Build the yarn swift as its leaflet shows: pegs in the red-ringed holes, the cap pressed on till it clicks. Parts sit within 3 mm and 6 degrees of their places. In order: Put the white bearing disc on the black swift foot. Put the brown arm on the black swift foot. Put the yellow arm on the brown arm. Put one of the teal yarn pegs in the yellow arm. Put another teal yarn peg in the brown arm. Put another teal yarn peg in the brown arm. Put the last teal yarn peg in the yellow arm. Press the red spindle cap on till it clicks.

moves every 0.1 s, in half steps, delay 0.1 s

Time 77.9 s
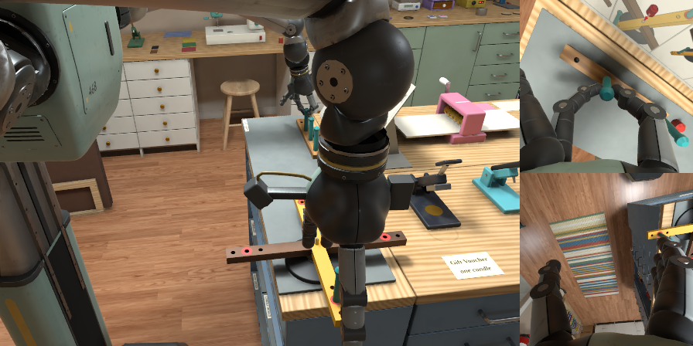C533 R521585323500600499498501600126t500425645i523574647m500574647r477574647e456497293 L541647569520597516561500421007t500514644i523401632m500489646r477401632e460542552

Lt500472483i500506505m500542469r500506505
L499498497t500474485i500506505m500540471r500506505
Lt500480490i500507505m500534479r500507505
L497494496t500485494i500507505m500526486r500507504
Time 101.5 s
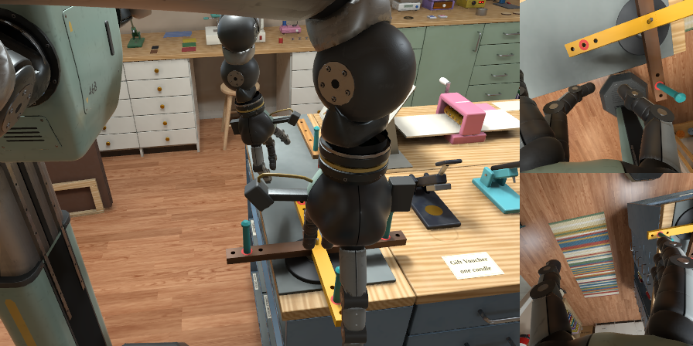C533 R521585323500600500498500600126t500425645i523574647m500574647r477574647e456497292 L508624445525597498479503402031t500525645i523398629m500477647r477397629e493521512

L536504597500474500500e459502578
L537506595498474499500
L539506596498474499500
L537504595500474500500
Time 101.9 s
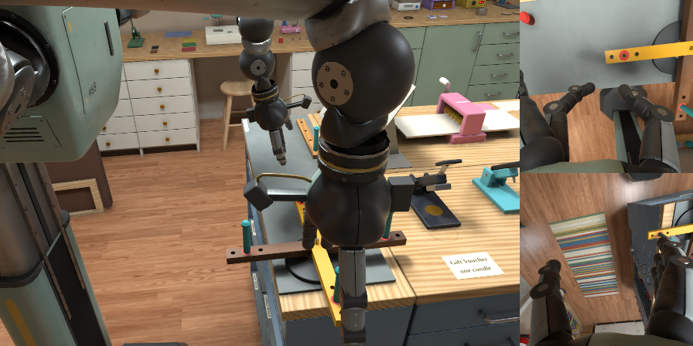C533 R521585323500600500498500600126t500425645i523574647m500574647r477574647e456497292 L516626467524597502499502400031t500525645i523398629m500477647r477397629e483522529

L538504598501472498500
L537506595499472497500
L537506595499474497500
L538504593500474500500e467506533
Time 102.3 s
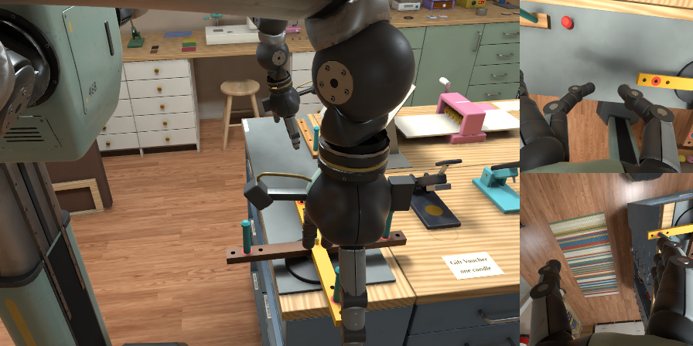C533 R521585323500600500498500600126t500425645i523574647m500574647r477574647e456497292 L525627488524597507520502402031t500525645i523398629m500477647r477397629e473526541

L539504596500472500500e473504525
L538504593499474497500e478508518
L539506594499474497500e477514520
L539504594501474498500e483526516
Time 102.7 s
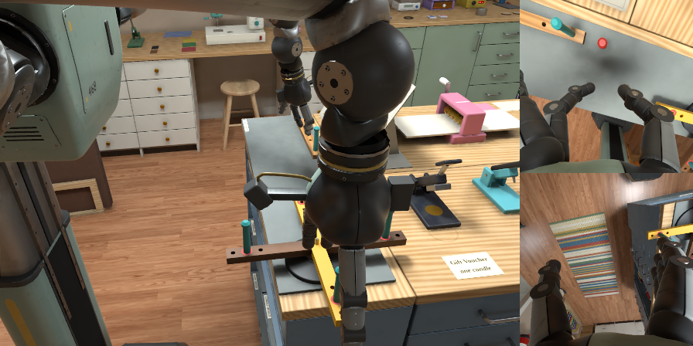C533 R521585323500600500498500600126t500425645i523574647m500574647r477574647e456497292 L534629510523597511539501408031t500525645i523398629m500477647r477397629e466528546

L538504593501474498500
L536506592501474498500
L537512586499476497500
L530518572501480498500
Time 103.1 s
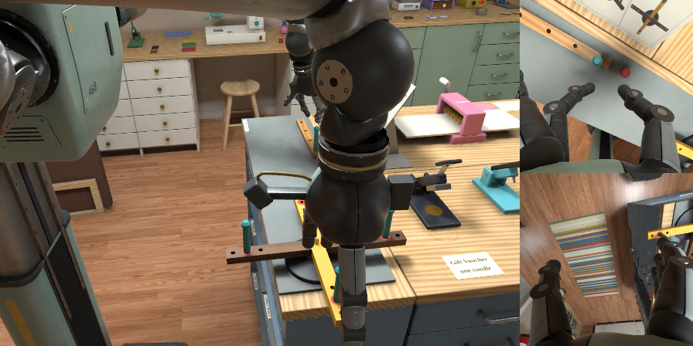C533 R521585323500600499498501600126t500425645i523574647m500574647r477574647e456497292 L543631530521597514556500417031t500525645i523398629m500477647r477397629e465532548

L514528540501488498500
L504528511501496498500
L497518501
hold
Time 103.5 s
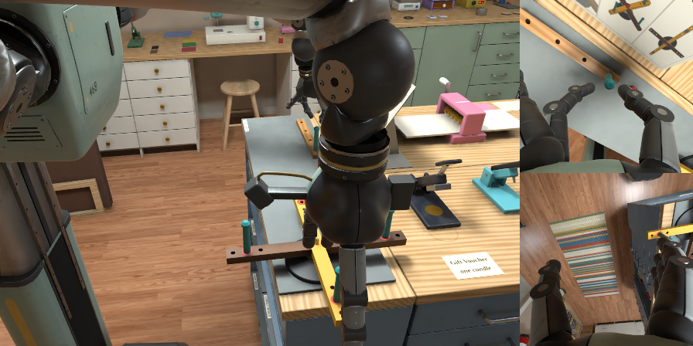C533 R521585323500600499498501600126t500425645i523574647m500574647r477574647e456497292 L545636535520597516561500421031t500525645i523398629m500477647r477397629e466535547

hold
hold
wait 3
L497498496
hold
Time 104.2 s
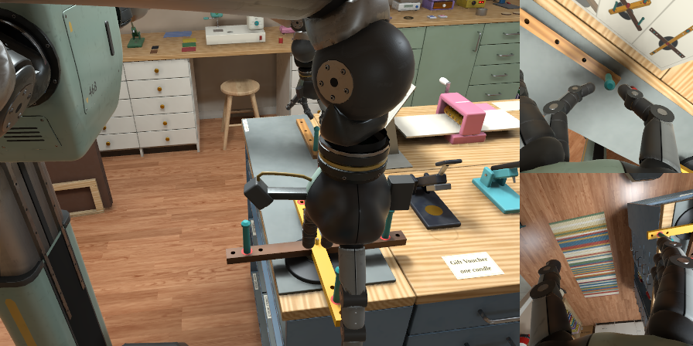C533 R521585323500600499498501600126t500425645i523574647m500574647r477574647e456497292 L545637535520597516561500421031t500525645i523398629m500477647r477397629e466535547

hold
hold
L499510497
L503522495
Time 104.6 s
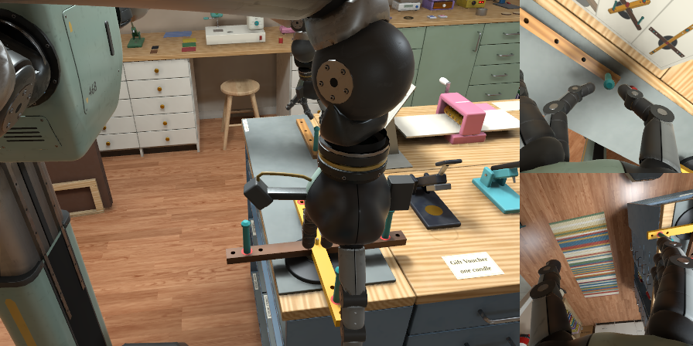C533 R521585323500600499498501600126t500425645i523574647m500574647r477574647e456497292 L545638535520597516561500420031t500525645i523398629m500477647r477397629e467535547

L502532496
L499536497
L496534498
L497526501
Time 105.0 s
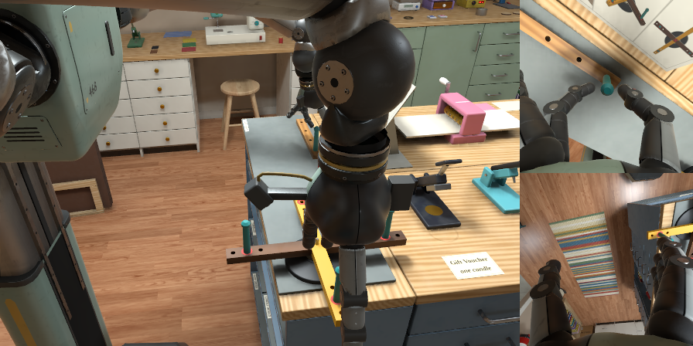C533 R521585323500600499498501600126t500425645i523574647m500574647r477574647e456497292 L545645534520597516561500421031t500525645i523398629m500477647r477397629e469538546

L497512501
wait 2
L498498499t500498500m500502500
Lt500495500m500505500
hold
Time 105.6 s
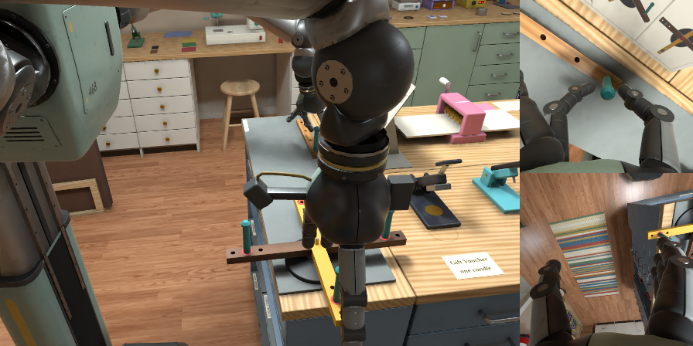C533 R521585323500600499498501600126t500425645i523574647m500574647r477574647e456497292 L545647534520597516561500421030t500525645i523398629m500477647r477397629e469539545

Lt500495500m500505500
Lt500495500m500505500
Lt500495500m500505500
Lt500495500m500505500
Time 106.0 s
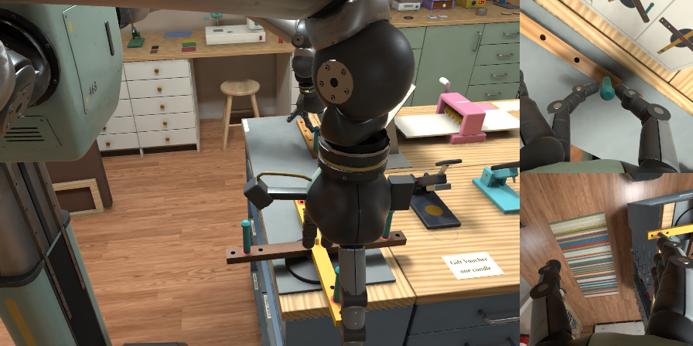C533 R521585323500600499498501600126t500425645i523574647m500574647r477574647e456497292 L545647534520597516561500421018t500519645i523398629m500483647r477397629e469539545

Lt500495500m500505500
Lt500495500m500505500
Lt500499499m500502499
Lt500488494i500502502m500520490r500502501
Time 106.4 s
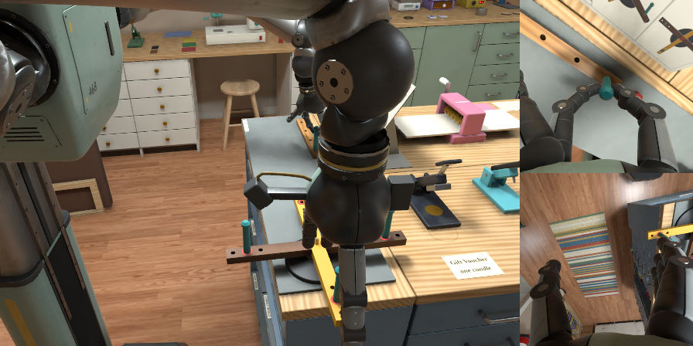C533 R521585323500600499498501600126t500425645i523574647m500574647r477574647e456497292 L545647534520597516561500421011t500515645i523398629m500486647r477397629e469539545

Lt500477488i500504504m500535478r500505504
Lt500472484i500506505m500541471r500506505
Lt500471483i500506505m500543469r500506505
Lt500470482i500506505m500543468r500506505
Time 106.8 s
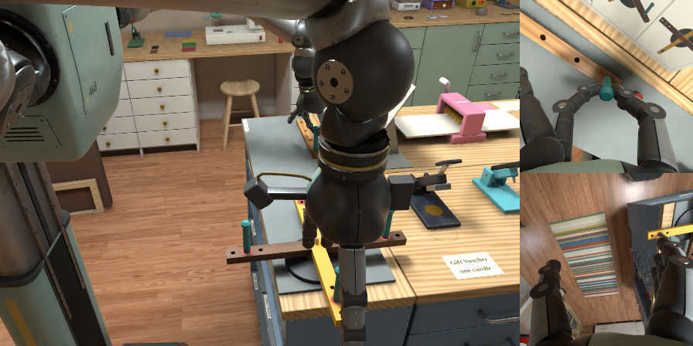C533 R521585323500600499498501600126t500425645i523574647m500574647r477574647e456497292 L545647534520597516561500421007t500513644i523403633m500489646r477403634e469539545

Li500506505r500506505
Li500507505r500507505
L498494499
L498480499
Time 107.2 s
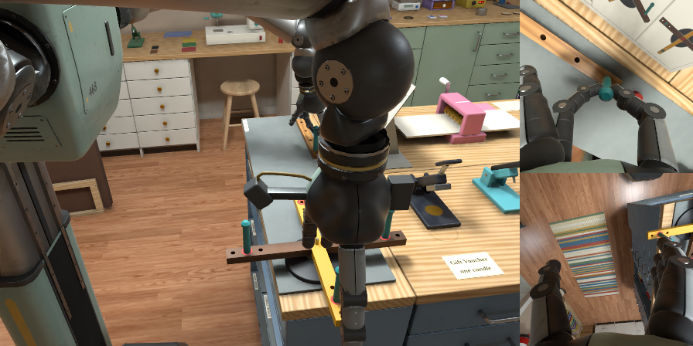C533 R521585323500600499498501600126t500425645i523574647m500574647r477574647e456497292 L545647534520597516561500421007t500513644i523410639m500489646r477410640e469539545

L496466494i500505503r500503502
L491456473500504500500i500506503r500503502e495476502
L483452448500512500500e495474502
L476464424500518500500i500504502e504482495
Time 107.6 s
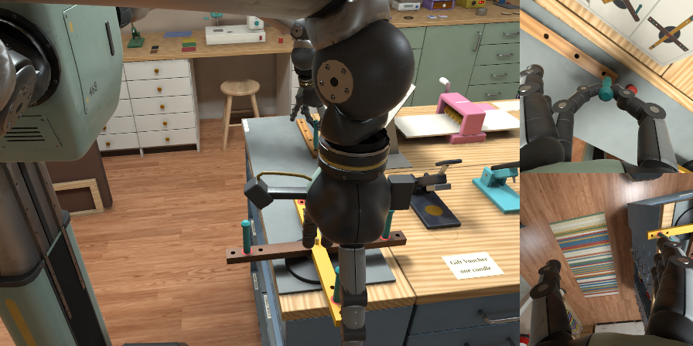C533 R521585323500600499498501600126t500425645i523574647m500574647r477574647e456497292 L544639529521597515557500418007t500513644i523416642m500489646r477414642e468535547

L471478407500522500500i500505502e511486490
L469484401500524500500
L469484401500526500500
L471484402500526500500i500503501
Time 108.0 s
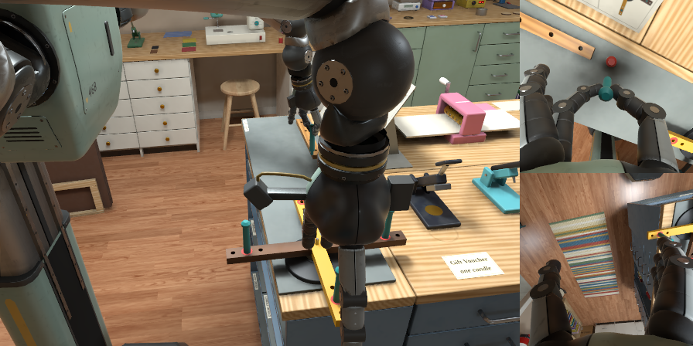C533 R521585323500600499498501600126t500425645i523574647m500574647r477574647e456497293 L538634507524596511542500409007t500513644i523421644m500489646r477414642e470532544

L471484402499524502500
L471486402499524502500
L470486404500524500500e539486461
L470484404500524500500e541486455
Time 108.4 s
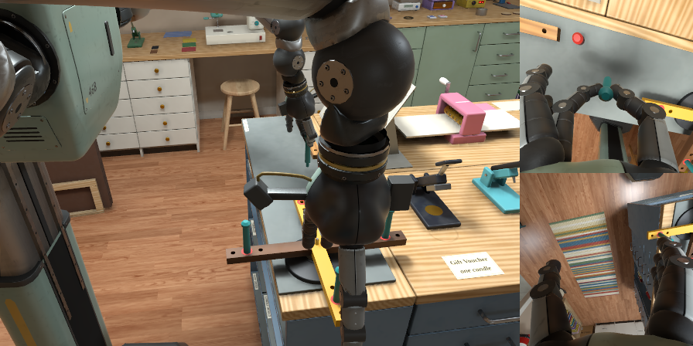C533 R521585323500600499498501600126t500425645i523574647m500574647r477574647e456497293 L532631485526596507524500403007t500513644i523422645m500489646r477414642e477530538

L470484404498524499500e540488453
L471486402497524501500
L472484405500524500500
L472488409500524500500
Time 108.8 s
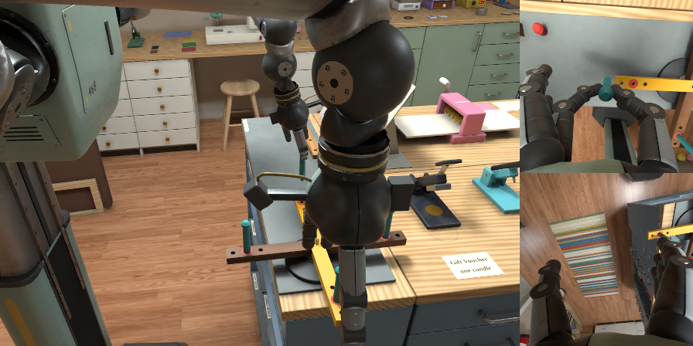C533 R521585323500600499498501600126t500425645i523574647m500574647r477574647e456497292 L526628464526596501506500400007t500513644i523422645m500489646r477414642e486527527

L474494419500522500500
L484512450499514502500
L492524479
L497518496
